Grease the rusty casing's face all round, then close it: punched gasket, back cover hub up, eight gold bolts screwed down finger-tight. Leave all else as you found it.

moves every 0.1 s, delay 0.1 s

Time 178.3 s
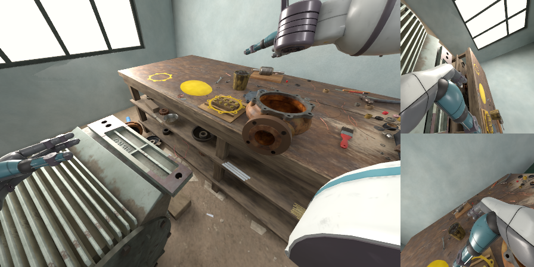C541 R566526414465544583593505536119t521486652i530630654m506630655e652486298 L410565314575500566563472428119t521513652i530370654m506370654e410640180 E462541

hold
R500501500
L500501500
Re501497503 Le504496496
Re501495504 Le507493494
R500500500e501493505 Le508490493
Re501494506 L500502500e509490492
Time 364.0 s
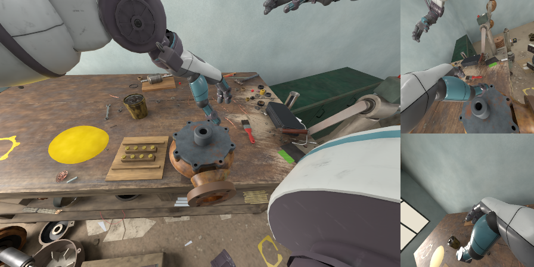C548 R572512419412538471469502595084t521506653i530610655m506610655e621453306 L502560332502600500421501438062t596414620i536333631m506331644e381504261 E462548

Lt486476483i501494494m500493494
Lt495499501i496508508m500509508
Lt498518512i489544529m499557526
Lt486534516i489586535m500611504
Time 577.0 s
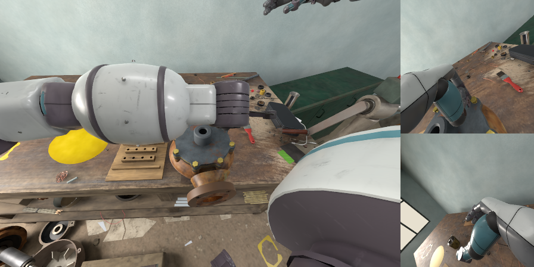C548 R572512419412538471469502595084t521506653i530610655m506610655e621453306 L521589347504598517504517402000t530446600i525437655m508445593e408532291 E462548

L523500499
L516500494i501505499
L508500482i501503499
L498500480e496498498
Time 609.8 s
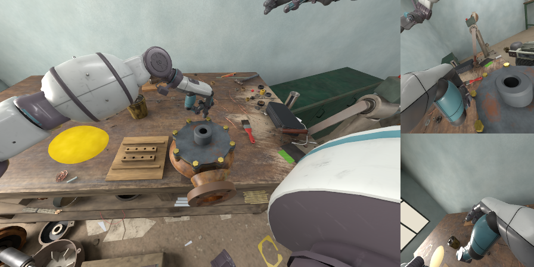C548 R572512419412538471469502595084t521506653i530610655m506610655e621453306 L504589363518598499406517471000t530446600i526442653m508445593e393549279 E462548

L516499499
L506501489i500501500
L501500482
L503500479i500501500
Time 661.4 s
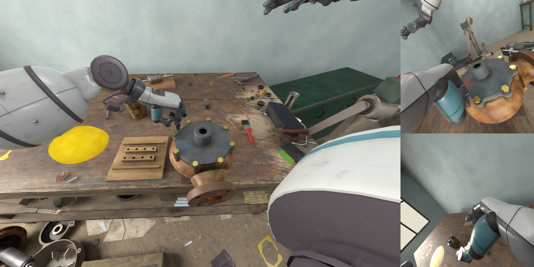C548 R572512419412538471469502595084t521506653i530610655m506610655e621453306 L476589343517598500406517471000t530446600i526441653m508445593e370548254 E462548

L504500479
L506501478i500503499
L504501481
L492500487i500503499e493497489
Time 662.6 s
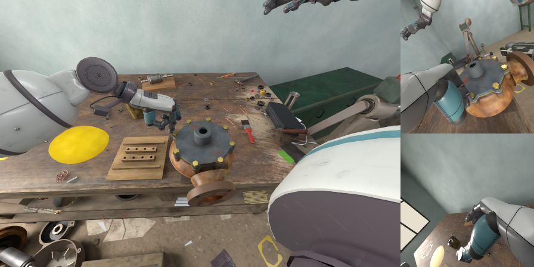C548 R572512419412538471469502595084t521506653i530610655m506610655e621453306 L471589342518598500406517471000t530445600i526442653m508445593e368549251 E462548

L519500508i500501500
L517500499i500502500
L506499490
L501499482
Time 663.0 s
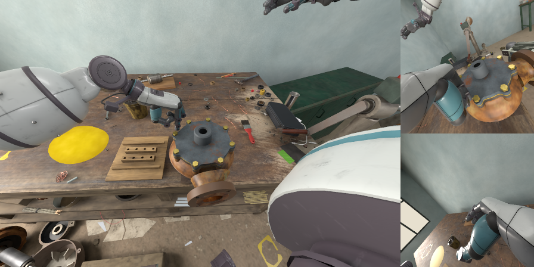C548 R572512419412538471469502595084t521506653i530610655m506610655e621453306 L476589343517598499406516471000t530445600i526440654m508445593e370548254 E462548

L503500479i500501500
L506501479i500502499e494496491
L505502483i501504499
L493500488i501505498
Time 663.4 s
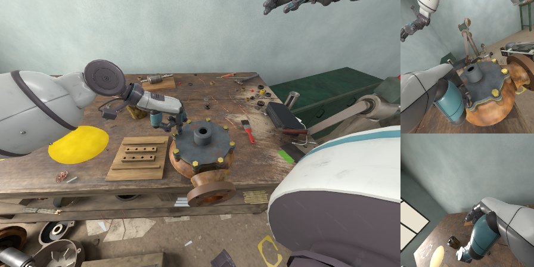C548 R572512419412538471469502595084t521506653i530610655m506610655e621453306 L478589336517598500406517471000t530446600i526439654m508445593e367547250 E462548

L481501492i500502500
L483500501i500501500
L494500510
L499500518
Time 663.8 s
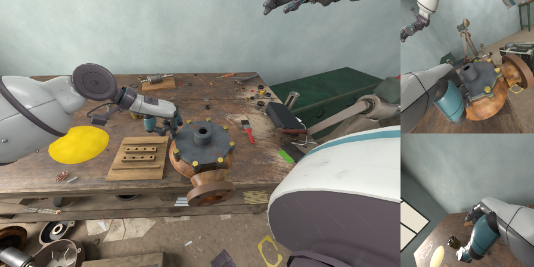C548 R572512419412538471469502595084t521506653i530610655m506610655e621453306 L473589335518598500406517471000t530446600i526440654m508445593e366549247 E462548

L497500521e507498512
L494501520i499497501
L495501517
L507502513i499496502
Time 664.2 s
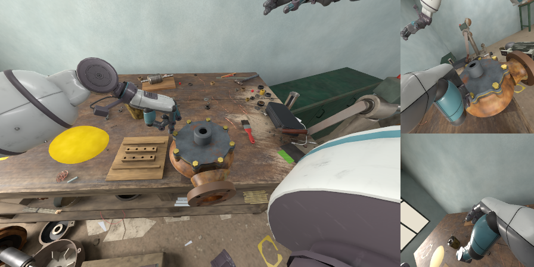C548 R572512419412538471469502595084t521506653i530610655m506610655e621454306 L471589342518598499406517471000t530446600i526443653m508445593e368549251 E462548

L519500508i500500501
L517500499i500499500
L507499490e497495497
L502499482
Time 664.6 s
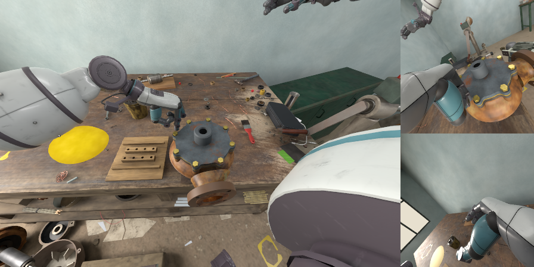C548 R572512419412538471469502595084t521506653i530610655m506610655e621454306 L476589343517598499406516471000t530445600i526441653m508445593e370548254 E462548

L503500479
L506501480i501504499
L504501484i501507498
L493501487
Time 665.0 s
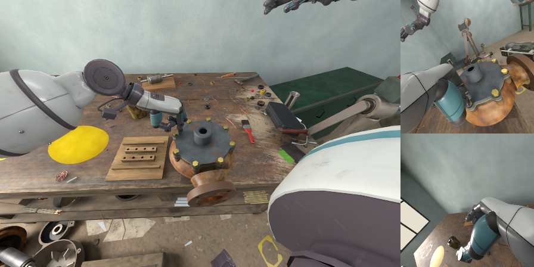C548 R572511419412538471469502595084t521506653i530610655m506610655e621453306 L478588336517598500406517471000t530445600i526438654m508445593e368547250 E462548

L481501492i500501500e491500484
L484500501i500501500
L494499510i500501500
L499501517i499500500
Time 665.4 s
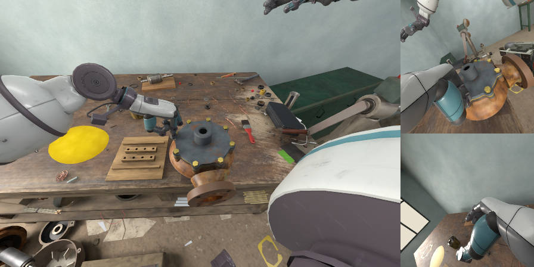C548 R572511419412538471469502595084t521506653i530610655m506610655e621453306 L474589335518598500406517471000t530446600i526441654m508445593e366548247 E462548

L496501522i500499500
L494501522i499495502
L496501517i499495502
L507501512i499496502e507496512
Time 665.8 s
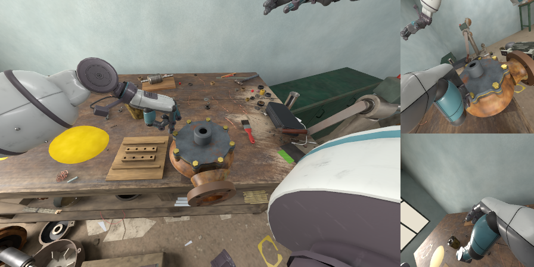C548 R572512419412538471469502595084t521506653i530610655m506610655e621453306 L471589342518598499406517471000t530446600i526442653m508445593e368549251 E462548

L519500508i500500501
L517500499
L507499490
L501499482
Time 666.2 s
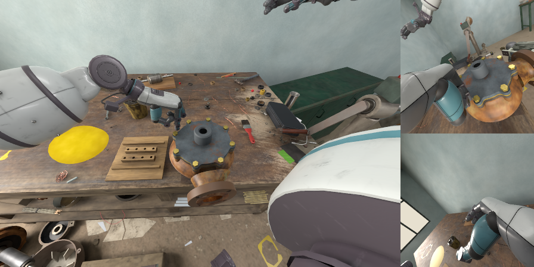C548 R572512419412538471469502595084t521506653i530610655m506610655e621453306 L476589343517598499406516471000t530446600i526440654m508445593e370548254 E462548

L503500479
L506501480
L504502483i501506498e495497492
L493501488i501505498e493496489
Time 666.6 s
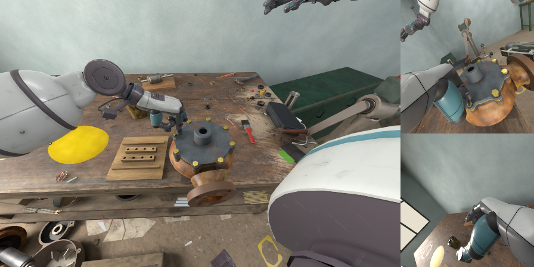C548 R572512419412538471469502595084t521506653i530610655m506610655e621453306 L479589336517598500406517471000t530446600i526439654m508445593e368547250 E462548

L481500492i500501500
L483501500i500499500
L493500510
L499500518
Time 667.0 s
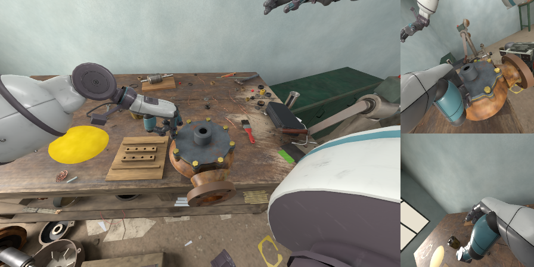C548 R572511419412538471469502595084t521506653i530610655m506610655e621453306 L473589334518598500406517471000t530446600i526441653m508445593e366548247 E462548

L497500522
L495500521i499498501
L497502517i499497501
L508502513i499496501e507498511
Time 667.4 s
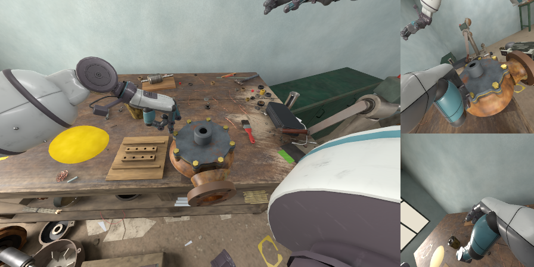C548 R572511419412538471469502595084t521506653i530610655m506610655e621453306 L471588342518598499406517471000t530447600i526442653m508445593e368549251 E462548

L519500510e510495516
L517499505
L508500501i500501500
Li500500501
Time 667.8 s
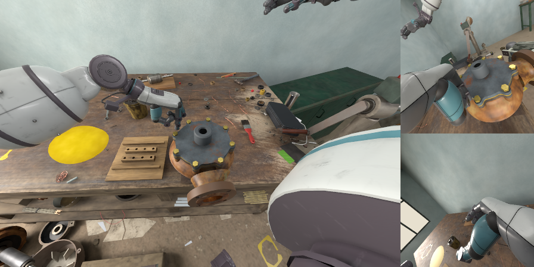C548 R572512419412538471469502595084t521506653i530610655m506610655e621453306 L476589345517598499406516471000t530445600i526440653m508445593e371548255 E462548

L499500500i500501500
hold
Li500501500
hold
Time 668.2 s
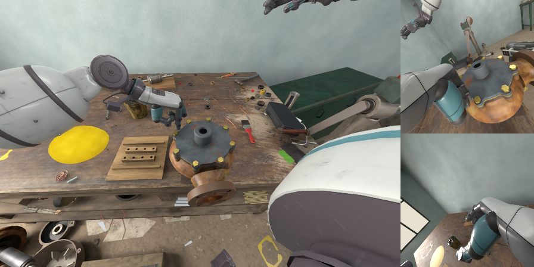C548 R572512419412538471469502595084t521506653i530610655m506610655e621453306 L477589345518598500406517471000t530446600i526440654m508445593e371548255 E462548

L500497500
L500494501
L500489501
L501486500500500501500
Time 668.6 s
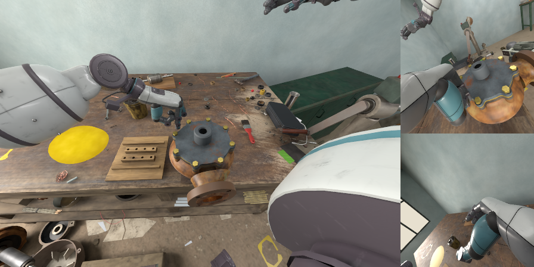C548 R572512419412538471469502595084t521506653i530610655m506610655e621453306 L477587345518598500406517471000t530446600i526440654m508445593e371547256 E462548

L501484500500500503500
L501484500500500505500
L501480500500500509500e504468507
L501475500500500511500e507459510
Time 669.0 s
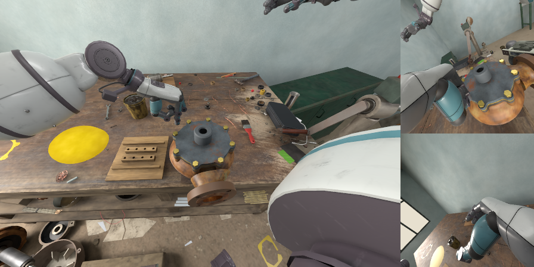C548 R572512419412538471469502595084t521506653i530610655m506610655e621453306 L477581345513599500405512471000t530446600i526440654m508445593e372539258 E462548

L502476500500499510500
L502484499500499507500
L500491500500500504500
hold
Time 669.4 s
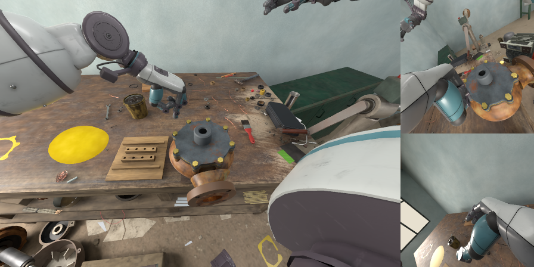C548 R572512419412538471469502595084t521506653i530610655m506610655e621453306 L477573345501600500405500470000t530446600i526440654m508445593e374528260 E462548

hold
hold
hold
hold
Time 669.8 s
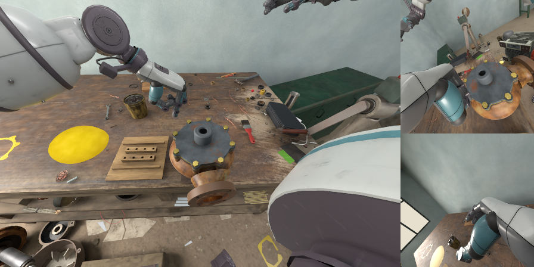C548 R572512419412538471469502595084t521506653i530610655m506610655e621453306 L477572345500600500404500470000t530446600i526440654m508445593e375528261 E462548

Lt500499502i500496501
Lt499501518i498479504
Lt496520545i496458505
Lt493554551i496446501
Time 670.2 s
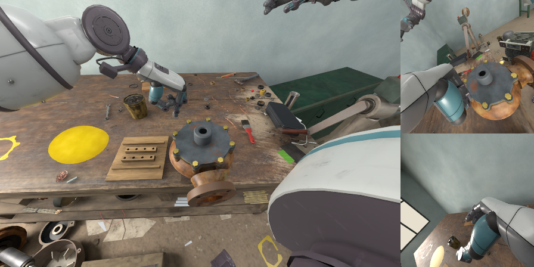C548 R572512419412538471469502595084t521506653i530610655m506610655e621453306 L477572345500600500404500470000t529446610i525431656m508445593e374528261 E462548

Lt494561533i498450496
Lt496546510i499467494
Lt498523498
Lt499510498
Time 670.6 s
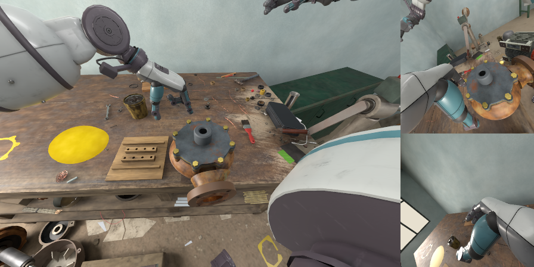C548 R572512419412538471469502595084t521506653i530610655m506610655e621453306 L477572345500600500404500470076t522507654i522376655m508445593e374528261 E462548

hold
hold
L500500500501497498500t500496501i500504501
L500500499502494495500t500492502i500507502
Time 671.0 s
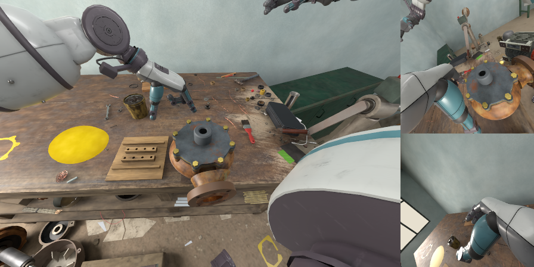C548 R572512419412538471469502595084t521506653i530610655m506610655e621453306 L477572345500600500405500470085t521514652i521371653m508445593e374528260 E462548

L499500498501492496500t500489501i500510501
L499500497501490498500t500489500i500510500
L500500498501490499500t500489500i500510500
L500500497501490500500t500490500i500510500e495489491
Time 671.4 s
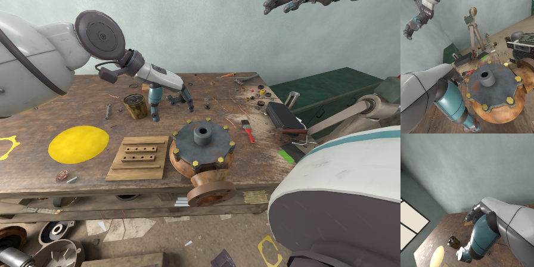C548 R572511419412538471469502595084t521506653i530610655m506610655e621453306 L477572344504600502409505459065t522501653i522384654m508445593e371528256 E462548

L499500497500489500500t500490500i500510500
L499500496500489500500t500491498i500511495
L499502496500489500500t501490491i501511489
L499500496501490500500t502489485i502510484e496486491
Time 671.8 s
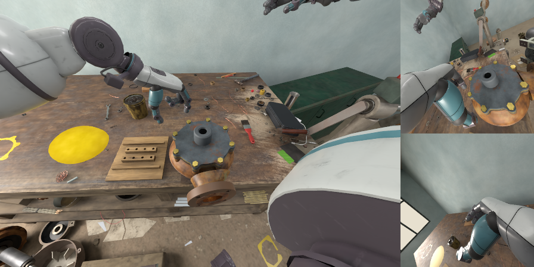C548 R572512419412538471469502595084t521506653i530610655m506610655e621454306 L476573343504600502416504446046t522488652i522398652m508445593e369524253 E462548

L499501496501489500500t502490482i503509485
L499502496500489500500i502508492
L500503496500489500500t500494494i501509497
L500504496500490500500t500492498i501506499
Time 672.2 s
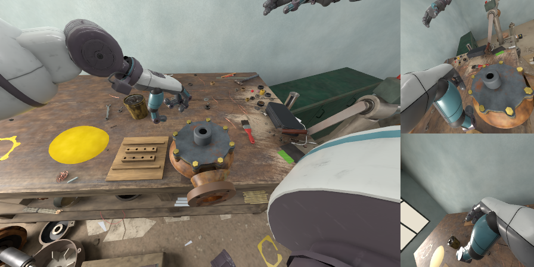C548 R571512419412538471469502595084t521506653i530610655m506610655e621454306 L476574342503600502426504433028t524476634i525410636m508445593e368519250 E462548

L499505497501490500500t500490500i501505500
L499507497501489500500t500502500i500501499e499493496
L499510496500489500500t501500499i501505499m500500497e499492497
L500511496500490500500t500501500i500502500m500501500
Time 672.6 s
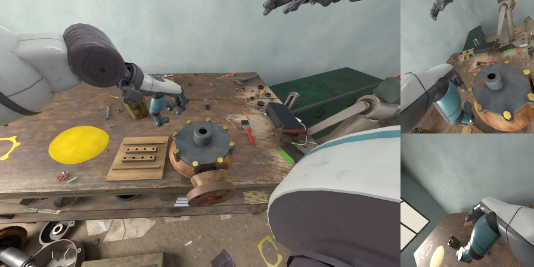C548 R572512419412538471469502595084t521506653i530610655m506610655e621454306 L476576340503600503437505423019t524470633i526416635m508445593e368516249 E462548

L499514497501490500500t500497500m500500501
L499517498501490500500t500496501
L499524499500491500500t500499500i500501500
L500525499500492500500t500496499i501504499m500500497e500512504
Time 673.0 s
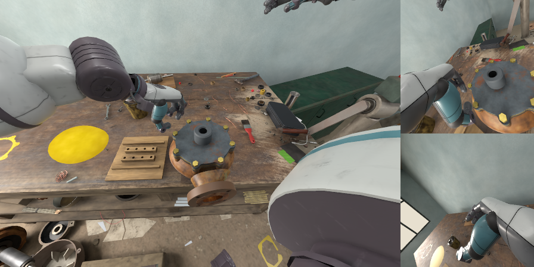C548 R572511419412538471469502595084t521506653i530610655m506610655e621453306 L476582339503600504448505415016t524468634i526418635m508446593e368518249 E462548

L500518500t500498499i500499500m500501500e499508502
Lt500498500m500500501
hold
hold
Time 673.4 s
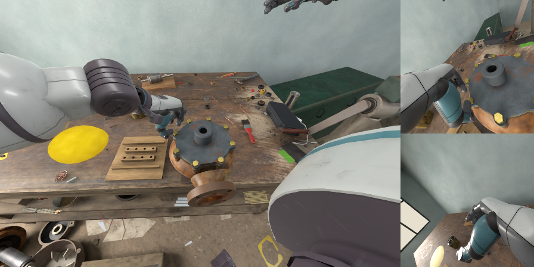C548 R572511419412538471469502595084t521506653i530610655m506610655e621453305 L476587339503600504453505412013t524465633i526418635m508446593e368519249 E462548

hold
hold
hold
hold
L500505499500499500500
